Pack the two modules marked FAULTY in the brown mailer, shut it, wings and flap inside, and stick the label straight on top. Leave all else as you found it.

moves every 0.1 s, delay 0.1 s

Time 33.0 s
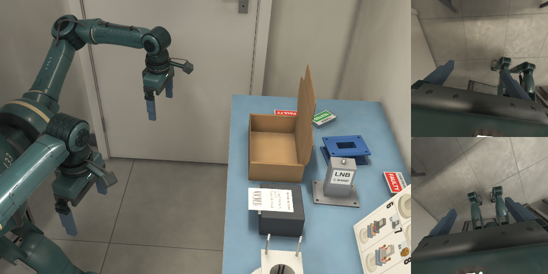C539 R435675409501600499464500407110e395632347 L468687519501600500464500407110e401643553

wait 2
L500501500499500500500
L500502501498499500500
L501503501497498499500
L501505501496498499500e499512506
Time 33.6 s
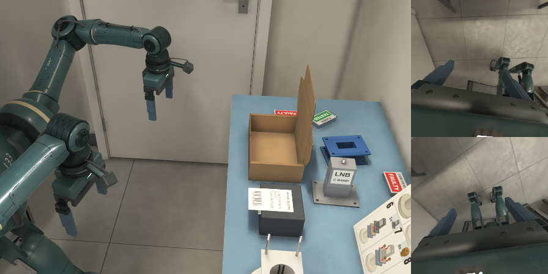C539 R435675409500600499464500407110e395632347 L468687519501600498464499407110e401644554

L502506501495498499500e499515507
L502507501494497499500e499516507
L503509499494497498500e500520508
L504510497493497498500e501522508
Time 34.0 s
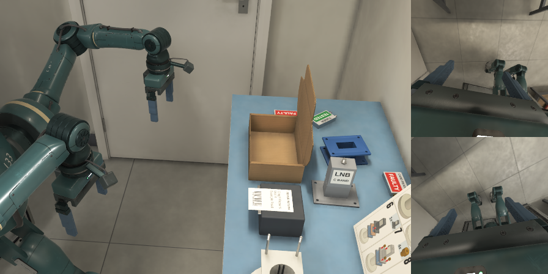C539 R435675409500600499464500407110e395632347 L469690520503599490468491406110e400649556

L506511494492498498500e503523507
L507511491491498499500e507524505
L509511487491499499500e509526504
L511510483491500498500e512525502
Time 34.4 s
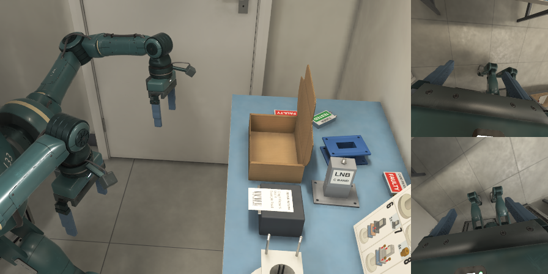C539 R435675409501600499464500407110e395632347 L472695516505597478471480406110e402659559

L512508479491501498500e516525500
L512506475492502498500e517525499
L513504470492503498500e522522496
L513502466493504498500e524518492
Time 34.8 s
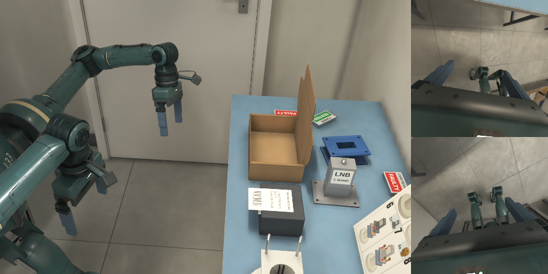C539 R435675409501600499464500407110e395632347 L477698504508593464467468411110e411673559

L512500463495505498500e526515490
Re500499501 L509499460496506499500e528511487
L506498458497508500500e529506485
Re499498499 L504496456499509500500e530499483
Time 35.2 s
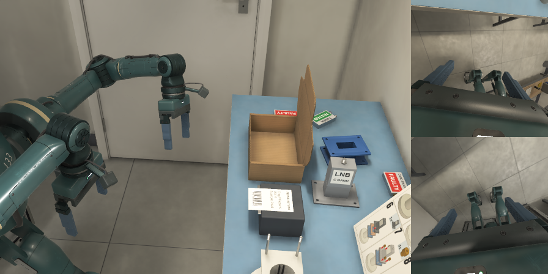C539 R435675409500600499464500407110e395632347 L481698490506590458461463416110e420677555

Re498499500 L502495458501509499500e528493482
L501493461502508498500e525490481
L499491464504508498500e524485480
L498491468505507497500e521480480
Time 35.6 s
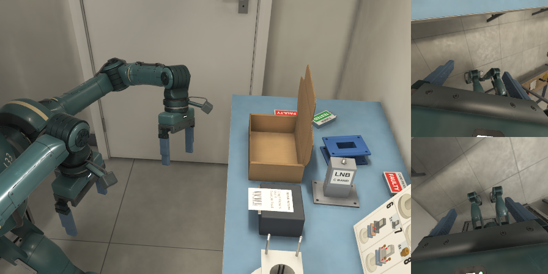C539 R435675409500600499464500407110e395631347 L481696472501591459449466421110e432675547

L497490472506506496500e517480482
L497490476507505496500e515477481
L498490479508504496500e511475483
L499490483508503495500e508475484
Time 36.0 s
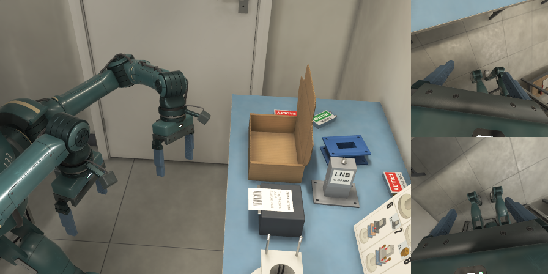C539 R435675409501600499464500407110e395631347 L480692460503595469441477423110e440666538

L499490487507502495500e505477486
L499491491507501495500e502479489
L499492493506501495500e500479490
L500492495506501496500e500482491
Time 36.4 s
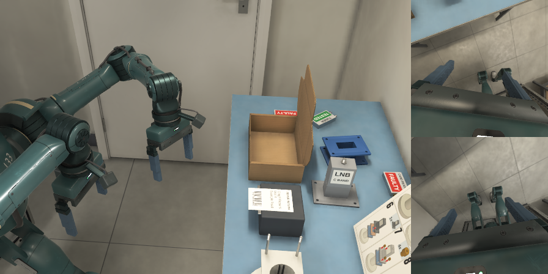C539 R435675409500600499464500407110e395631347 L479688454510597479437490423110e442656532

L500493497505500497500e499484492
L500495498504500497500e499488494
L500496498503500498500e499492496
Le499495497
